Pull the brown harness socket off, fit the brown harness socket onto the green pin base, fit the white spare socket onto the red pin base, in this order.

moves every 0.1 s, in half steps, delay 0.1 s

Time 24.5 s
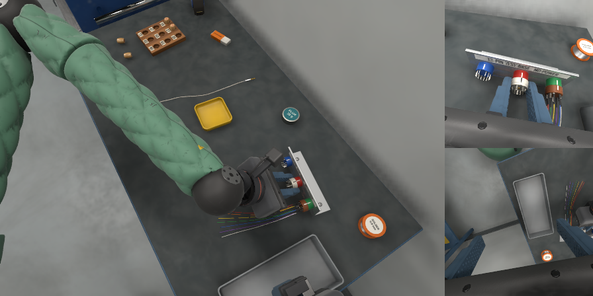C565 R520596234500600500459500591110e567557118 L536653300574563525532499405027e396594360

R498498498
L498496498e504492500
L485486493
L469468487
R498496496 L454440482
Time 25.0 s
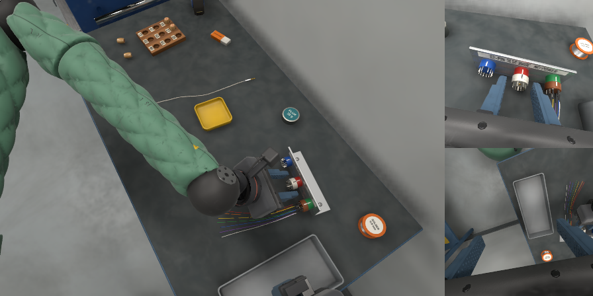C565 R520596234500600500459500591110e567557118 L533651299574563525532499405038e394593360

L450418480
L452406480
L460408483e467480493
L473426488e477480494
L481448492
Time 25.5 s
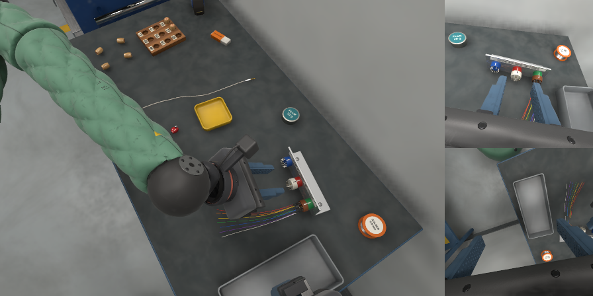C565 R520596234500600500459500591110e567557118 L522631295574563525532499405038e383590359

L490472495
hold
hold
hold
hold
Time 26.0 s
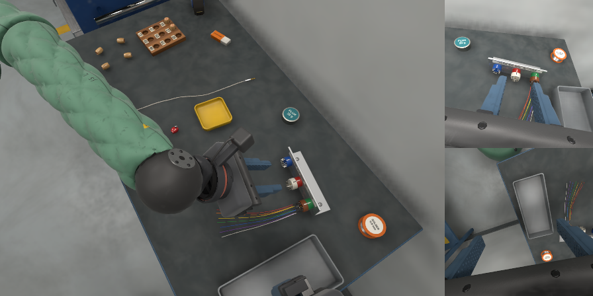C565 R520596234500600500459500591110e567557118 L520626295574563525533499405038e381588358

hold
hold
hold
hold
hold
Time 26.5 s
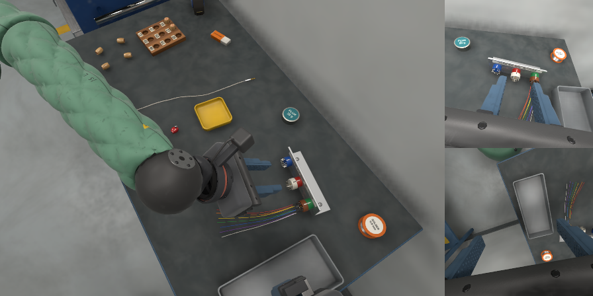C565 R520596234500600500459500591110e567557118 L520626295574563525533499405038e381588358

done
